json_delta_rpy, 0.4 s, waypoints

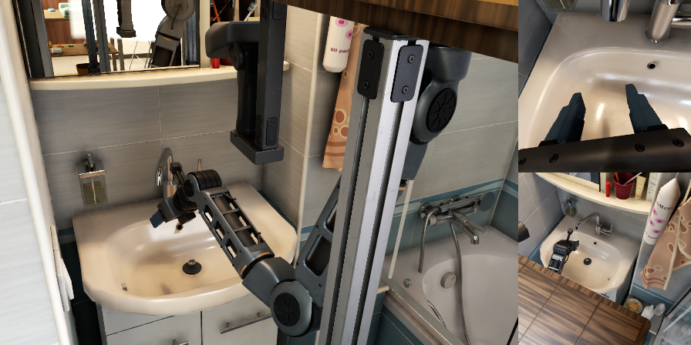R 807 270 911, 66 25 -71, 34 -94 -1, 56. Camera -194 510 1564, 79 -41 -45, -44 -90 4

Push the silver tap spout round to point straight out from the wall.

{"arm": {"position": {"x": 30.7, "y": -11.1, "z": 77.0}, "rotation": {"roll": 0.7, "pitch": -2.1, "yaw": -5.7}}}
